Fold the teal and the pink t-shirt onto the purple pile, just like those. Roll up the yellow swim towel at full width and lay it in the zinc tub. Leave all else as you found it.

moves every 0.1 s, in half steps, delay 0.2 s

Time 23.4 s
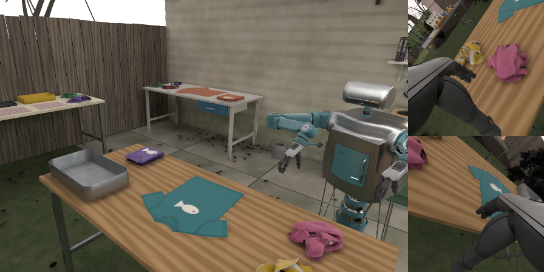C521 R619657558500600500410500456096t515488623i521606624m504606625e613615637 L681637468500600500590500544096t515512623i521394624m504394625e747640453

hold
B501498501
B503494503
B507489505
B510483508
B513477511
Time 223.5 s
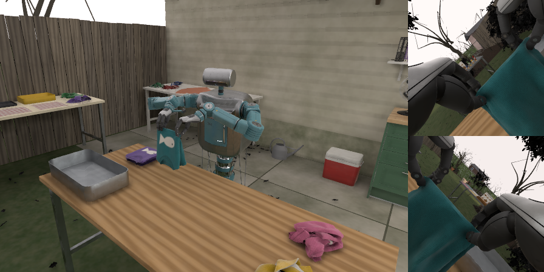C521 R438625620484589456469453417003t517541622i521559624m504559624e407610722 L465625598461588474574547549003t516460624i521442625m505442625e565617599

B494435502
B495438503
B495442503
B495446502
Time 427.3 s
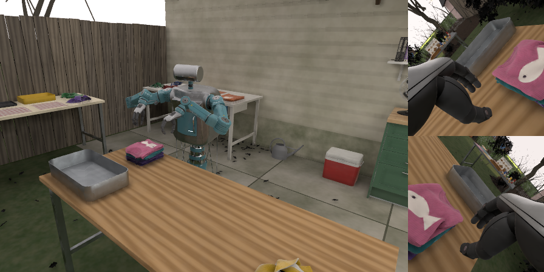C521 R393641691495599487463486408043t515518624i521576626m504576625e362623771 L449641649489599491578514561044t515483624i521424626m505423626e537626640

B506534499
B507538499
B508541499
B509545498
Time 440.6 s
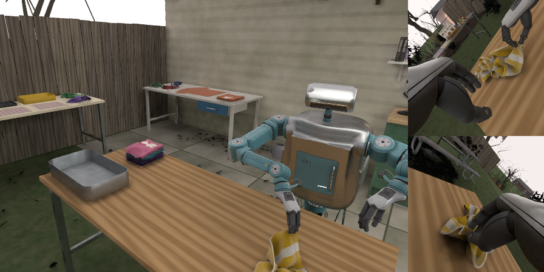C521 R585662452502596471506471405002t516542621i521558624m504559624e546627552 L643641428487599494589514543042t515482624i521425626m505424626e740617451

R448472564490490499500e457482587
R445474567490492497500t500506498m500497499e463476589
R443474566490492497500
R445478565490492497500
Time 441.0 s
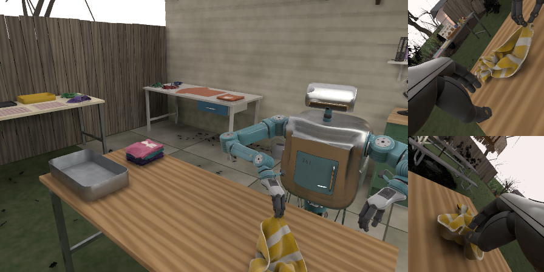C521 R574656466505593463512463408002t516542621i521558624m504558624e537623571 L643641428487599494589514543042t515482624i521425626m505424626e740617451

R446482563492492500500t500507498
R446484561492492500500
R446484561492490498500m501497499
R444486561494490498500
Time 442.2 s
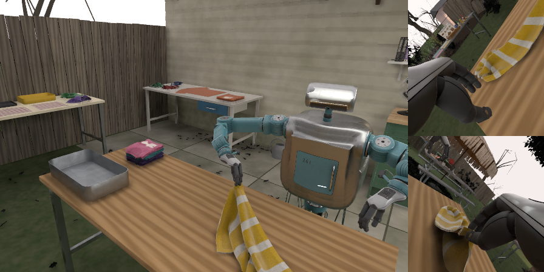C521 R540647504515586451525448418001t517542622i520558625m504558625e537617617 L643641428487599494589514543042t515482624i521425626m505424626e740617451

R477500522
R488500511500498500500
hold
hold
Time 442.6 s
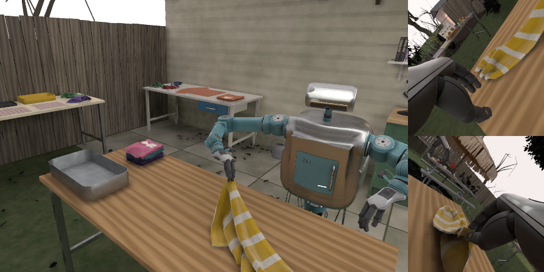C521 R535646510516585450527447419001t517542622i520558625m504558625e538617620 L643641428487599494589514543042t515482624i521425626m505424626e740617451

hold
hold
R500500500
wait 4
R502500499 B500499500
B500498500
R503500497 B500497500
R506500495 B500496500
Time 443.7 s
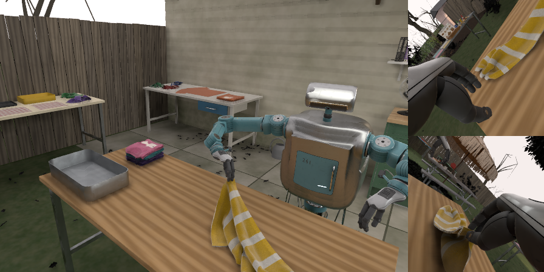C521 R535646510516585450527447419001t517542622i520558625m504558625e538617621 L643641428487599494589514543042t515482624i521425626m505424626e740617451

R508500494 B500496500
R508500494 B500495500
R511500493 B500494500
R511500491 B500493500
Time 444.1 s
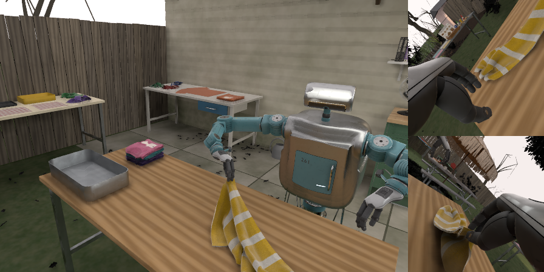C521 R535646510516585450527447419001t517542622i520558625m504558625e536617621 L641641430487599494589514543042t515482624i521425626m505424626e738617452

R511500491 B500492500
R514500489 B500491501
R514500488 B500490501
R516500488e496494493 B500489500
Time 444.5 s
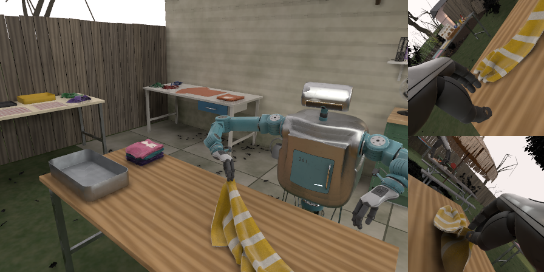C521 R535646510516585450527447419001t517542622i520558625m504558625e533618622 L639641432487599494589514543042t515482624i521425626m505424626e736617455

R517498486 B500489500
R517498486 B500489500
R520500483 B500488500
R522500483 B500487501
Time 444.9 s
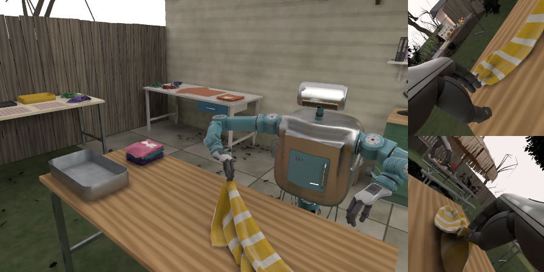C521 R534646510517585450527447419001t517542622i520558625m504558625e528617623 L635641435487599494589514543042t515482624i521425626m505424626e732617458

R522500483 B500486501
R522500483 B500485500
R522500482 B500485500
R522500482 B500485501
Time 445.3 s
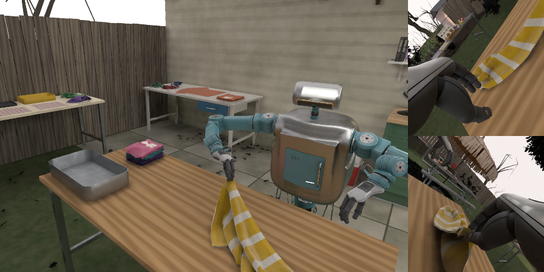C521 R534646510517585450527447419001t517542622i520558625m504558625e523617624 L630641439487599494589514543042t515482624i521425626m505424626e728617462

R525500480 B500485501
R525500480500502500500 B500484500
R525498480 B500484500
R525500480 B500483500
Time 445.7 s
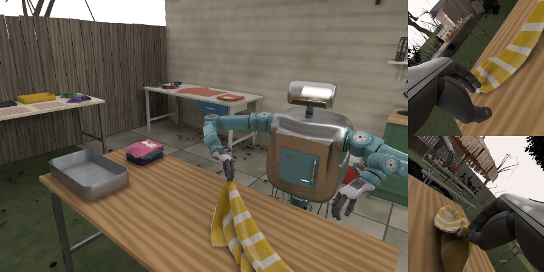C521 R534646510516585450527447419001t517542622i520558625m504558625e516617624 L626642443487599494589514543042t515482624i521425626m505424626e722617467

R525500478e494490477 B500483501
R527500479e495488475 B500483501
R527498479e495490474 B500483500
R527498479e496496478 B500483500
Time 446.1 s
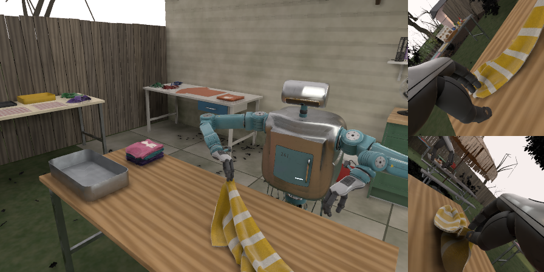C521 R534646510516585450527447419001t517542622i520558625m504558625e509615624 L620641448487599494589514543042t515482624i521425626m505424626e717617471

R525500480e497494476 B500483501
R525500478e497494476 B500483501
R525500478e497494474 L500500500 B500483500
R525500480e498496472 B500484500
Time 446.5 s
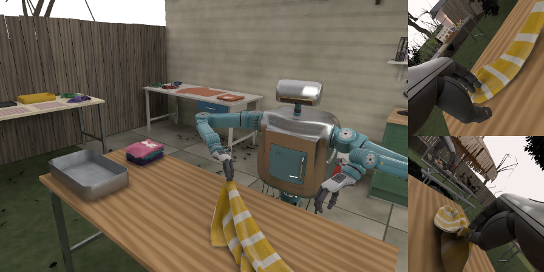C521 R534646510516585450527447419001t517542622i520558625m504558625e503614623 L614641453487599494589514543042t515482624i521425626m505424626e711617476

R525500480 B500484501
R527500481 B500484501
R527498481 B500484500
R524500482 B500484500
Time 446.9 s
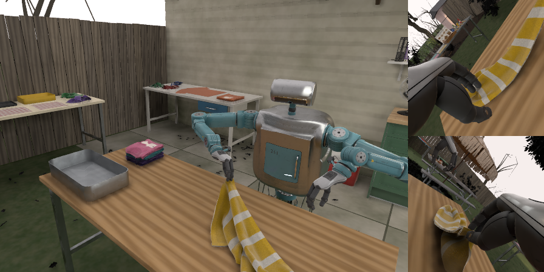C521 R534646510517585450527447419001t517542622i520558625m504558625e497614622 L609641457487599494589514543042t515482624i521425626m505424626e706618481

R523500480 B500485500
R522500482 B500486501
R522500483 B500486501
R522500483 B500486500
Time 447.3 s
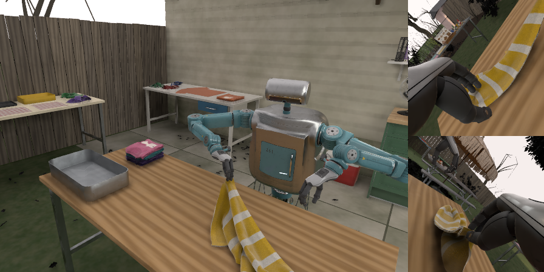C521 R534646511517585450527447419001t517542622i520558625m504558625e492617621 L604641462487599494589514544042t515482624i521425626m505424626e701618485

R517498484 B500487500
R517500484 B500488500
R519500485 B500489500
R517500486 B500489501
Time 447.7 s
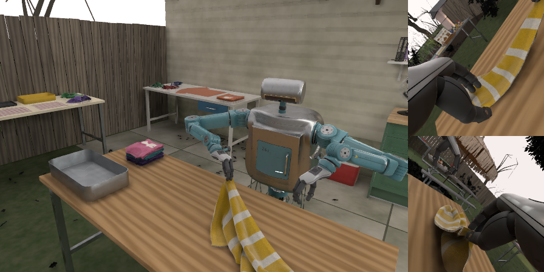C521 R534646511517585450527447419001t517542622i520558625m504558625e488619620 L600641465487599494589514544042t515482624i521425626m505424626e696618489

R514500488 B500490501
R514500488 B500491500
R514500489 B500491500
R513498491 B500492500
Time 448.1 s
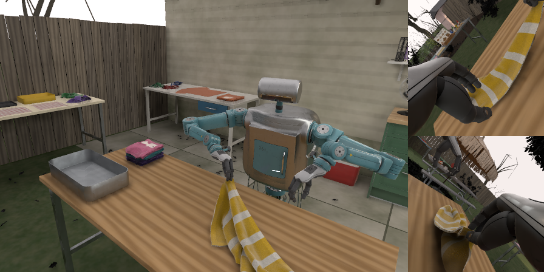C521 R534646511517585450527447419001t517542622i520558625m504558625e486621618 L596641468487599494589514544042t515482624i521425626m505424626e693618492

R511498493 B500493500
R509500492 B500494500
R508502494 B500495500
R506500495 B500496500
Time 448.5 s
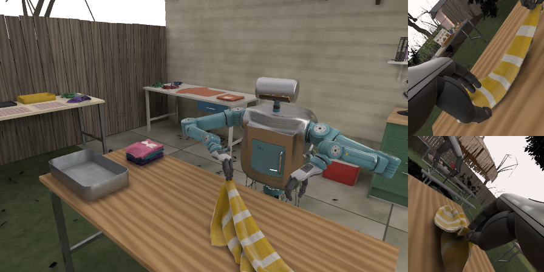C521 R533646511517585450527447419001t517542622i520558625m504558625e484622618 L594641470487599494589514544042t515482624i521425626m505424626e691618494

R506500495 B500497500
B500498500
R502500499
hold
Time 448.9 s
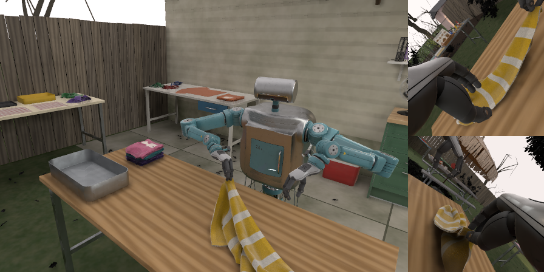C521 R533646511517585450527447419001t517542622i520558625m504558625e483623617 L593641471487599494589514544042t515482624i521425626m505424626e690618495

hold
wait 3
R499504502 L487500496
R499508504 L471502491500502500500i500501500m500501500
R496514507 L452504486500504500500t500499500
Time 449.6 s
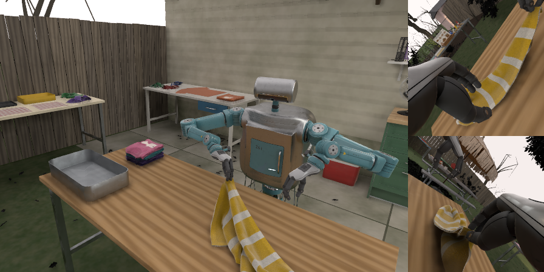C521 R534647511517585450527447419001t517542622i520558625m504558625e483623617 L592641471487599494589514544042t515482624i521425626m505424626e688618494

R495518509 L437508481501506498500
R495522511 L425510480501506498500
R495524511 L418516480501508498500i500501500m500501500
R495522511 L418520480501508498500t500499500
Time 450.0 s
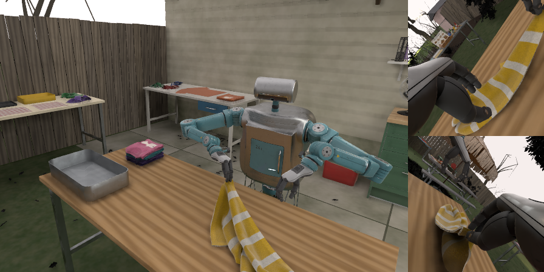C521 R533650513517585450527447419001t517542622i520558625m504558625e483625620 L579643467488599495591513540041t515481624i521426626m505425626e674624489

R495522511 L420522482501506498500t500498500
R495522511 L423526485501506498500
R495520509 L425528486498506499500i500501500m500501500
R497520510 L428530489499504498500
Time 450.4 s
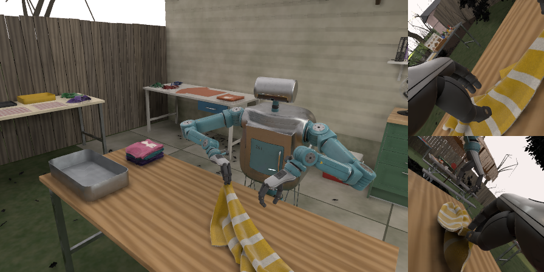C521 R532654515517585450527447419001t517542622i520558625m504558625e483627622 L564647464489599496593511536039t515480624i521427626m505426626e656628485

R497520510498502499500 L429530492501504498500i500501500
R495518509 L431532494501504498500
R495516509500500500500 L434534497501504498500
R498516508 L436538498501504498500t500499500m500501500
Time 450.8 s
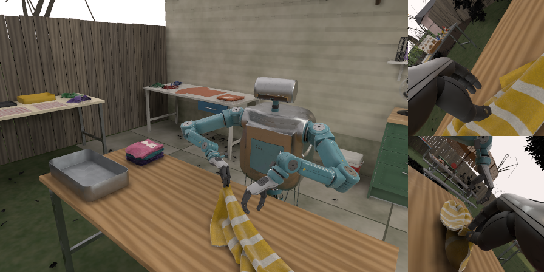C521 R531659517516585449527447420001t517542622i520558625m504558625e484630625 L549653462491600497594509533037t515479624i521428626m505427626e641630486

R498516508 L437542500501504498500t499500500i500501500
R498516508 L439550503499504496500t500499500
R498516508 L441554503499504496500
R498514508 L443560504502504494500
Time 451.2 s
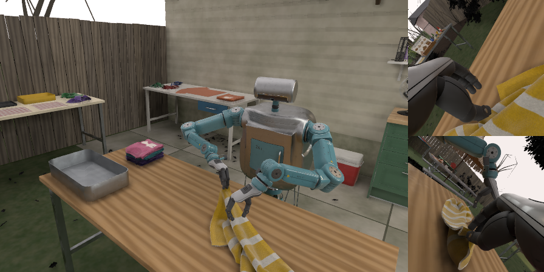C521 R530662518517585450527447420001t517542622i520558625m504558625e484632627 L536662462493600498595507530036t515479624i521428626m505428626e627632489

R496512507 L446564507502504494500t500499500
R496510507 L452558509501502496500
R498510506 L460552507499502496500
R501506504 L472540504
